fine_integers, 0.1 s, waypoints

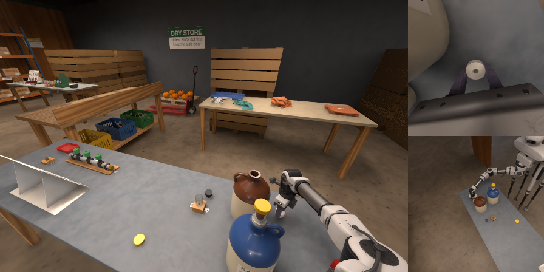R 855 -143 35, 0 -1 -100, 86 -50 1, 41. Base. Camera 255 33 727, 82 32 -47, 36 -93 0
85505,-14331,3542,27148,15581,-111,4056,0,0,0

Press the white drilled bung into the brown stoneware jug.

85541,-14318,9215,27166,15492,-150,3090,-68,31,-5
